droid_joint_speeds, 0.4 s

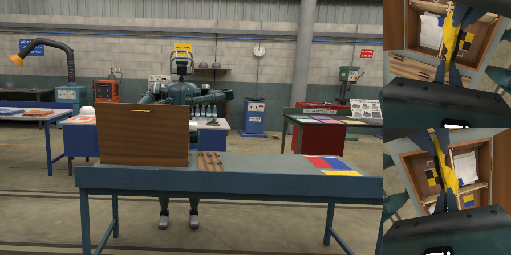R joints 59 28 -68 128 57 -102 -5, 362 -46 211, 25 14 -96, 97 1 25, 4. L joints 96 30 -104 128 71 -73 10, 365 47 214, 26 -14 -95, -96 0 -27, 11. Torso joints 484. Base. Camera 2500 103 663, -98 0 -20, -1 100 3

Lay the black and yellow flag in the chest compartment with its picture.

[0.00, 0.00, 0.00, 0.00, 0.00, 0.00, 0.00, 0.96, 0.00, 0.00, 0.00, 0.00, 0.00, 0.00, 0.00, 0.93, 0.000, 0.000, -0.037, 0.000]
